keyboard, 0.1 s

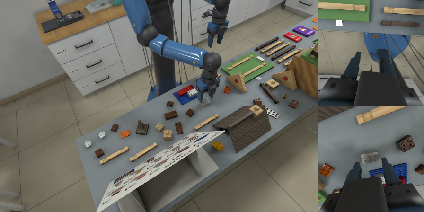R 163 693 553, 0 100 0, -92 0 -39, 52. L 253 599 864, 0 100 0, -92 0 -39, 50. Base. Camera 750, -9 80 59, 99 11 0

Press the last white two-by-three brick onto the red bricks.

R> d1 f5 w1
